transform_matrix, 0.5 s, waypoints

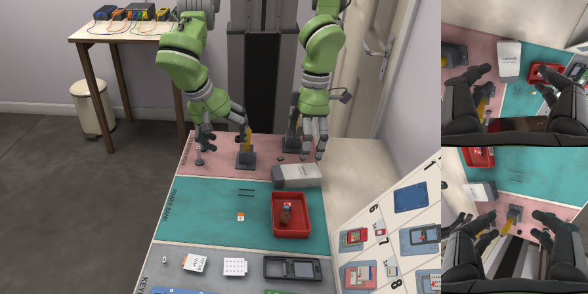R 577 -107 962, -23 34 -91, 3 -94 -35, 60, tips 18 -38 147, 18 38 146, -18 38 146, -18 -38 146. L 571 82 936, 18 -4 -98, 98 13 18, 79, tips 18 47 146, 18 -47 146, -18 -47 146, -18 48 147. Base. Camera 1243 -68 1440, -79 -7 -61, -6 100 -3
right matrix: 0.974 0.027 -0.227 0.577 0.105 -0.936 0.337 -0.107 -0.203 -0.352 -0.914 0.962; gripper: 0.060; thumb: 0.018 -0.038 0.147; index: 0.018 0.038 0.146; middle: -0.018 0.038 0.146; ring: -0.018 -0.038 0.146
left matrix: -0.125 0.975 0.183 0.571 0.990 0.135 -0.045 0.082 -0.068 0.175 -0.982 0.936; gripper: 0.079; thumb: 0.018 0.047 0.146; index: 0.018 -0.047 0.146; middle: -0.018 -0.047 0.146; ring: -0.018 0.048 0.147
base: 0.000 0.000 0.000

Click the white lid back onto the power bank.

right matrix: 0.973 0.027 -0.227 0.577 0.105 -0.936 0.337 -0.107 -0.204 -0.352 -0.914 0.961
left matrix: -0.118 0.957 0.263 0.571 0.988 0.140 -0.069 0.083 -0.103 0.252 -0.962 0.960; index: 0.018 -0.048 0.146; middle: -0.018 -0.047 0.147; ring: -0.018 0.047 0.147
